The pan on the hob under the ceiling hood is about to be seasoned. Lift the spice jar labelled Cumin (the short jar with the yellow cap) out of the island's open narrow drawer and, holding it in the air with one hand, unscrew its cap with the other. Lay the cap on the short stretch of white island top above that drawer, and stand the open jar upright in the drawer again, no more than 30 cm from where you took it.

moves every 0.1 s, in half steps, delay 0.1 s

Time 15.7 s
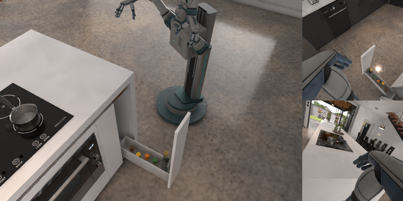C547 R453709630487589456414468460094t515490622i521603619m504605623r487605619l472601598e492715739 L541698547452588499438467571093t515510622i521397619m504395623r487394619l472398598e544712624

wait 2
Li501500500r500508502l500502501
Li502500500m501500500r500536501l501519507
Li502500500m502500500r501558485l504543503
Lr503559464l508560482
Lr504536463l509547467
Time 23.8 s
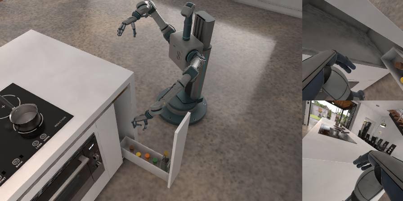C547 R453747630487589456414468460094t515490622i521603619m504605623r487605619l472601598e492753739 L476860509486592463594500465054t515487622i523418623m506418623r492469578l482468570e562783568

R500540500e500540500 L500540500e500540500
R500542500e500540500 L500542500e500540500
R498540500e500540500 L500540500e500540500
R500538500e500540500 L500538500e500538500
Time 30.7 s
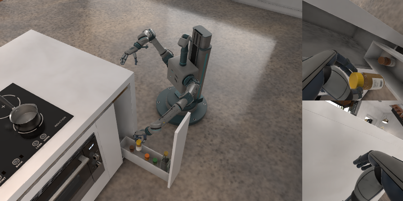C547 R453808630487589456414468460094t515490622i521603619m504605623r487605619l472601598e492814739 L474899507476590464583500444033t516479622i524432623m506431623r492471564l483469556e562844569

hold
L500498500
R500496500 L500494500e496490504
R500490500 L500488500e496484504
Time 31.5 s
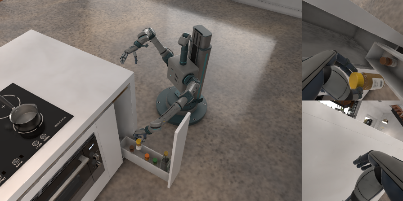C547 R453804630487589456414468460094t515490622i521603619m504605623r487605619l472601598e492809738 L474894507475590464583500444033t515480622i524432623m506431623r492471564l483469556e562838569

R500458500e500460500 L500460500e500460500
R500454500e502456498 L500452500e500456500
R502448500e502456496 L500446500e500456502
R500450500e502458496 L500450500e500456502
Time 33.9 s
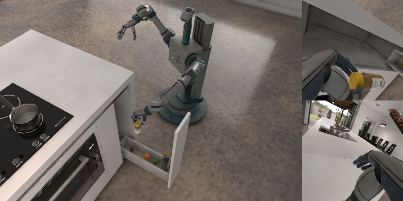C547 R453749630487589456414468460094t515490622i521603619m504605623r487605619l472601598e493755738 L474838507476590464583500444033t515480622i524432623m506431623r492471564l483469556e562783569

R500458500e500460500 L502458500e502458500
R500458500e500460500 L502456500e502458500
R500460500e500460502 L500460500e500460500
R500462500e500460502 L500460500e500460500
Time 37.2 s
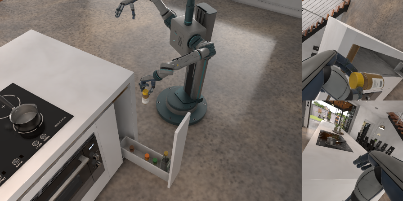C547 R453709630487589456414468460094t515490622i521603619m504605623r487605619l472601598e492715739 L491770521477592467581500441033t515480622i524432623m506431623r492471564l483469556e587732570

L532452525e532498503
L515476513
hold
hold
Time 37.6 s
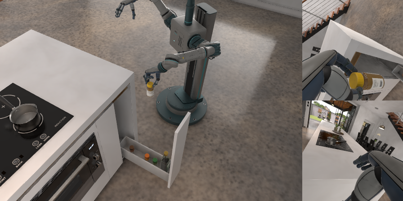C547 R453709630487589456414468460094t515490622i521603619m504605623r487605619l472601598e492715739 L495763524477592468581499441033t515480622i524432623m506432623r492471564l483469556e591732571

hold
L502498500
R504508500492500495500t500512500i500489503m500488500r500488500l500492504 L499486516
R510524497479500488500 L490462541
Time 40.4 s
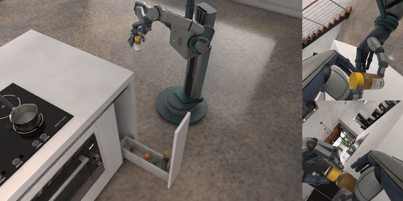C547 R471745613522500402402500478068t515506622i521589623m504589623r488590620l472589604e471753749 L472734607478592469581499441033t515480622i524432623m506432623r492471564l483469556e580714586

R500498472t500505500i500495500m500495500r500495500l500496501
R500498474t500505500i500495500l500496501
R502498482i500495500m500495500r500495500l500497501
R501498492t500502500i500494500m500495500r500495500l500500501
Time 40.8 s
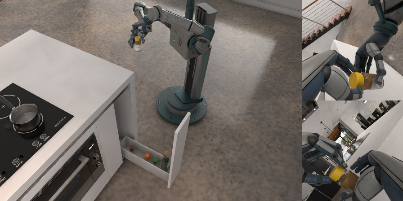C547 R472745608522500402402500478058t515511622i521583623m504584623r488584620l472585605e469752744 L472734606478592469581499441033t516480622i524432623m506432623r492471564l483469556e580714586

Rt500502500i500494500m500495500r500495500l500499500 Lt501490498i499505499
R500500500t500503500i500495500m500495500r500495500l500497501 Lt500491498
Rt499503500i500495500m500494500r500495500 Lt500490498m500505498
Rt499504500i500495500m500494500r500495500l500499500 Lt500489498
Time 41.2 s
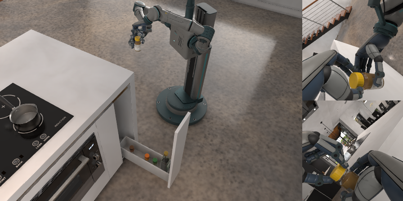C547 R472745608522500402402500478048t515514622i521576623m504577623r488578620l472583606e469752743 L472734607478592469581499441033t516480622i524432623m506432623r492471564l483469556e580714586

Rt500504500i500495500m500494500r500495500l500496501 Lt500488497i499506499m500506498
Rt500504500i500495500m500494500r500495500l500495501 Lt500487497
Rt500503500i500495500m500494500r500495500 Li499507499
Rt500500499i500499500m500499500r500493500l501492501 Lm500507498
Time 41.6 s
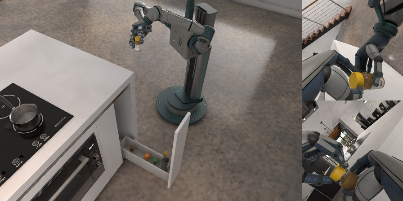C547 R471745608522500402402500478040t515517622i521571623m504571624r488572620l472578607e469752743 L472734606478592469581499441033t516479622i524432623m506432623r492471564l483469556e580714586

Rt501517496i500492499m500496498l501490501
Rt503533489i499484496m500491496r500495499 Lt500489498i499506499m500506498
Rt504542482i499478493m500488495r500493498l500496500 Lt500490498
Rt504541483r501492498 Lt500491498i499505499m500505498
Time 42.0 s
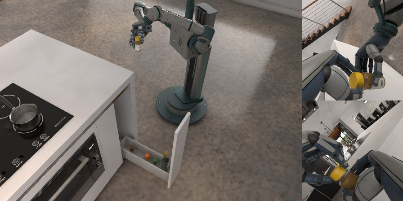C547 R472745608522500402402500478036t516519622i521570623m504570623r487569620l473568608e469752743 L472734607478592469581499441033t516479622i524432623m506431623r492471564l483469556e580714586

R500500500t504542482i500476493m501486496r501493498l500497500 Lt500492498
Li500504499r500500499l501500501
Lt500490498i500505499m500506498
L500500500500502500500t500491498i499504499m500505498
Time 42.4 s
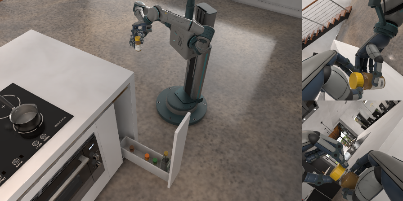C547 R472745608522500402402500478036t516519622i522569623m504569623r488569620l473566608e469752743 L472734607478592469581499441033t516480622i524432623m506431623r492471564l483469556e580714586

L500500500502502498500t500497500i499501500m500502500r500500499l500500501
R500500500500500502500 L500500498506504495500t500501500i500499500m500499500r499500500l499500500
R500500500500500504500 L500500498515510487500t500503500i500497500m500497500r499500500
R500500500500500504500 L498500496520514482500t500505500i500495500m500495500r500500499
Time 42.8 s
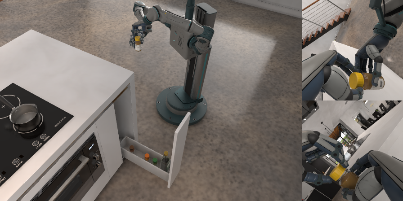C547 R472745608522500402402498478036t516519622i522569623m504569623r488569620l473566608e469752743 L473734607481595475578499437037t516481622i524430623m506430623r492471564l482469556e578715585

R500500500500500504500 L499500494522516478500t500509500i500488500m500488500r500500503l501500502
R500498500500500504500 L499500494524516478500t500504500i500490500m500490500r500499510l501500506
R500498500500500504500 L498500496524516478500l500500508
R500500500500500504500 L498502496522520480500t499499500r500498509l500499509
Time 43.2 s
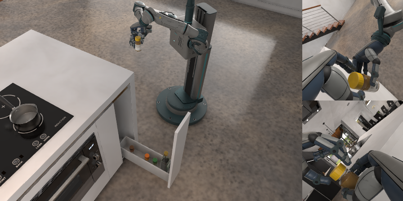C547 R472745608522500402402495478036t516519622i522570623m504569623r488569620l473566608e469752743 L473734606495600494569499428054t516487622i524419623m507418623r492471572l482469562e568718585

L500502500513544485500l500499508
L500500500505568494500r500499503l500499506
L498500500500580498500l500499502
L500500502500578498500l500499502
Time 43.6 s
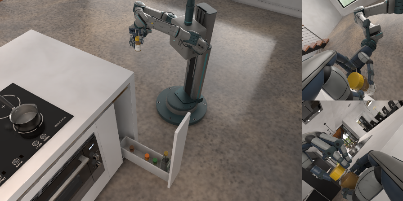C547 R472745608522501402403494478036t516519622i522570623m504569623r488569620l473566608e469752743 L473734606500600501531501405054t515487622i524418623m507418623r492469578l482468569e553723588

L498502502500548498500
L498502500498516498500
hold
hold
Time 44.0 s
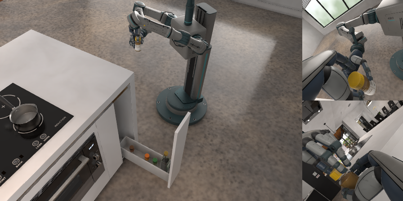C547 R472745608522500402403494478036t516519622i522570623m504569623r488569620l473566608e469752743 L473735606500600500510500400054t515487622i524418623m507418623r492469578l482468570e545726593

L502500498500500500500t500495500i500505500m500505500
L503500494
Li500505500m500505500
Rt502542482i498476493 Li500505500m500505500
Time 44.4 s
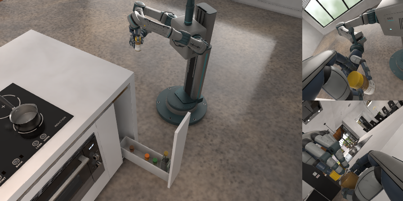C547 R472745608522500402403494478036t516519622i522570623m504569623r488569620l473566608e469752743 L473735605500600500510500400044t515482622i524423623m506423623r492469578l482468570e545726592

Li500505500m500505500
Lt500499500i500505500m500505500
Lt500498500i500505500m500505500
Lt500496500i500505500m500501500
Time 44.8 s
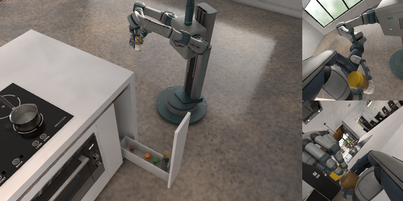C547 R472745608522501402403494478036t516519622i520570623m504569623r488569620l473566608e469752743 L473735605500600500510500400038t515481622i524429623m506428623r492469578l482468570e545726592

Lt500495500i500499500
Lt500495500i500499500
Lt501492498i499507499m500506498
Lt502478493i498517497m499515495r500501497l501501497
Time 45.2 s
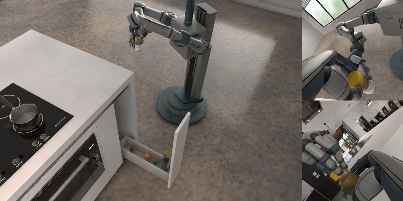C547 R472745608522501402403494478036t516519622i520570623m504569623r488569620l473566608e469752743 L473735605500600500510500400034t515477622i524429623m507428623r492469578l482468570e545726592

Lt503471489i498520495m499519493r500501496
Lm499517494r500501496l502501496
Lt504469488i498519495m500518494r500501496l502500496
L500500498500496500500t504470489i497517496m500516494r500501496l502500496
L500500498500472500500r500501496l501501496
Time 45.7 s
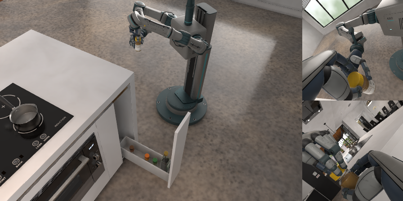C547 R472745608522501402403494478036t516519622i520570623m504569623r488569620l473566608e469752743 L473735605500600500511500401031t515477622i525432623m507430623r492471573l484469564e546726592

L500500500498448502500t504469487i497519495m499518493r500501496l500501496
L502500498498438502500t506465485i497521494m499520492r500501496l500501496
Rt501541483i500475493m501485495 L500500498500436502500t509461481i497522493m498523490r500501496
L498500498500434502500t513459480m498525489r500501496l500499498
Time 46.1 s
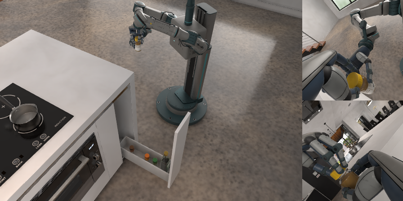C547 R472745607522500402403495478036t516521622i521571623m504570624r488570620l473566608e469753743 L473735605501600500550500414029t506476621i525435623m508429623r492472568l483470559e559721586

L498500496498432502500t517459480
R502498502500502502500t500539483i499473492m501484494 L501500494498432504500t520460480i495519494r500500497l500499499
L501500494498436504500t523460480m494527488
R500498504 L499500494498458502500
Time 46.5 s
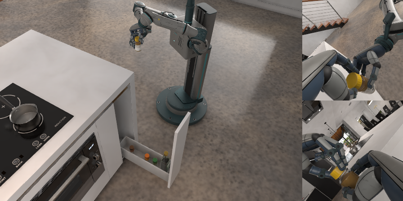C547 R472745607523501403403494477036t516521621i520571623m504571624r488570620l473566608e469753743 L473735605500600500584500446028t505475621i526435623m513429623r492472565l483469557e572715587

Lt523459479i495520493m492527488r500499498
hold
Lt507458479i495525492m492524489
Rt503542482i500477493 L502500500500492500500t500461482i495523493m494520491r499499498
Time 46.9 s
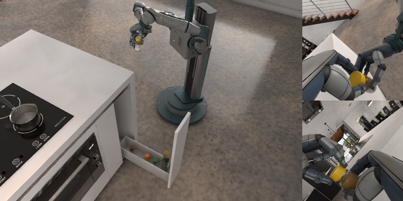C547 R472745608522501402403494478036t513519622i520569623m505569623r488570620l473566608e469752743 L473735605500600500588500452029t527477622i525432623m507434622r492472564l483469557e574714588

L502500500500454500500t496468487i496519495m498513495e527482516
L502502500498412500500t494473490i498516496m501507497e540472528
L504500502498394500500t492476492i499514497m500507498e529472535
L502500502498392502500t493479493i499513497m500507498e507474541
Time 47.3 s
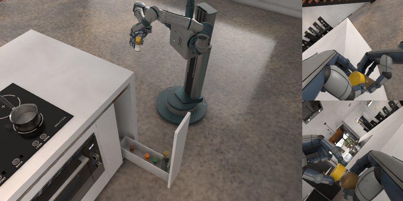C547 R472745608522501402403494478036t514519622i521569623m505569623r488570620l473566608e469752743 L473734605500600501600500504030t522477622i524431623m505432622r492471564l483469556e579710592

L498502502498392502500t496480493e486474547
L498500502498392502500t498481494i498512497e463476551
L498500502500392502500t499482495i498511498m500508497e445482557
Rt504542482 L498502502500392502500t500482495i499510498e436486573
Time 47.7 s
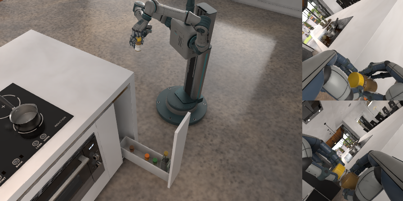C547 R472745608522501402403494478036t514519622i522569623m505569623r488570620l473566608e469752743 L473734605500600501566500575031t517478622i524432623m505431623r492471564l483469556e573705603

L498502502498392500500t500482495i499509498m500507497e429486600
L498502502498398500500t501483495
L500502504500438500500t502483496
L500502502500478500500
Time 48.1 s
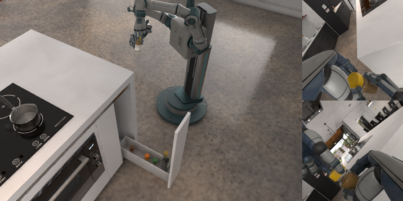C547 R471745608522500402403494478036t514519622i522569623m505569623r488570620l473567608e469752743 L473734606500600500504500600032t515478622i524432623m505431623r492471564l483469556e560703623

Rt505542483m500486495 L502502496
hold
Lt502487497i499506499m500506498r500500499
L498502502500508500500t501496500i500502500m500502500
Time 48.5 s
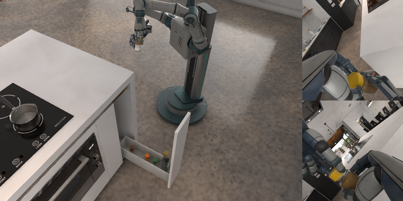C547 R472745608522501402403494478036t514519622i522569623m505569623r488570620l473566608e469752743 L473734606500600500502500600032t515478622i524432623m506431623r492471564l483469556e559703623

L500502500500522500500t500501500i500499500m500499500r499500500
Rt506542482 L502502500502552498500t500503500i500497500m500497500r499500500e536500435
L502500502502582498500t499504500i500495500m500495500r500500499
L500498500500594500500t499509500i500487500m500489500r500500503l500499504e552524384
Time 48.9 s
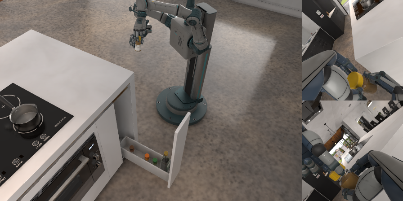C547 R472745608522500402403494478036t515519622i522569623m505569623r488569619l473566608e469752743 L473735606501600500539499592039t515482622i524429623m505427623r492471564l483469557e566704611

L500496502500598500500t500506500i500489500r500499510l500500508
L500498502502598500500t500503500i499494500m501494500l500500510
L500498502502598500500l500500505e516562403
L502498502502598500500t500499500r500499503l500500505
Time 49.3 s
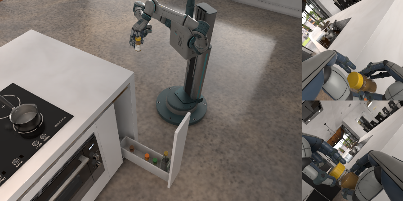C547 R472745608522501402403494478036t516519622i522569623m505569623r488569619l473566608e469752743 L473734606501600499591500542054t515487622i524419623m506418623r492470574l482469566e573714588

L500500500502596500500r500499503l500500504
L500498500502596498500l500499504e476558450
L500498500502598498500r499499502
L498500500502598498500l500499502
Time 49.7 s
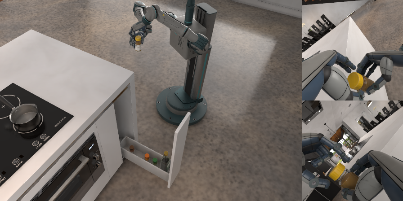C547 R472745608522501402403494478036t516519622i522569623m505569623r488569619l473566608e469752743 L473734606500600499596500471053t515486622i523419623m506418623r492469578l482468569e568726577

L498500500502598498500e438534499
L500500502502596498500
L500500502500594498500
L500500502500588498500
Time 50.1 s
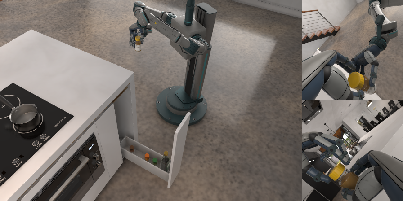C547 R472745608522501402403494478036t516519622i522569623m505569623r488569619l473566608e469752743 L473734605500600500559500419053t515486622i523419623m506418623r491469579l482468570e558731578

L498500502500582496500
L498500502500562496500
L498502502500530498500
hold
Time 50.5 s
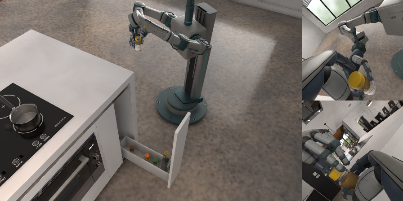C547 R471745608522500402403494478036t516519622i522569623m505569623r488569619l473566608e469752743 L473734606500600500510500401053t515486622i523419623m506418623r491469579l482468570e542731589

hold
hold
L502498498t500490500i500508500m500511500
L505498494t500489500i500510500m500512500
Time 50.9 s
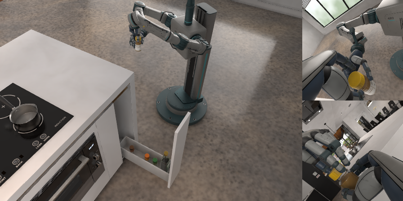C547 R472745608522501402403494478036t516519622i522569623m505569623r488569619l473566608e469752743 L473734605500600500510500401048t515484622i523421623m506421623r491469579l482468570e542731590

L505498494t500491500i500509500m500506500
Lt500505500i500503500
Lt500501499i500503500m500503499r500501498l501500499
Lt501495498i500506499m500506498r501501496l502501496
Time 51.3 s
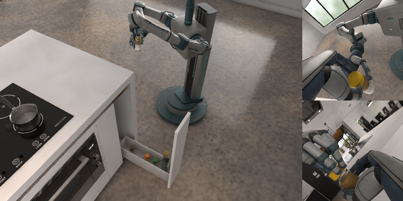C547 R472745608522501402403494478036t516519622i522569623m505569623r488569619l473566608e469752743 L474734605500600500510500401038t515481622i524428623m506427623r491469578l482468570e543731589

Lt501491498i499507499m500506498
L500500500500496500500r500501496l502501496e501508494
L502500500500468500500t501489497i499510498m499509498r500501496l501501496
Rt503542482 L500500498500436502500r500501496l501501496
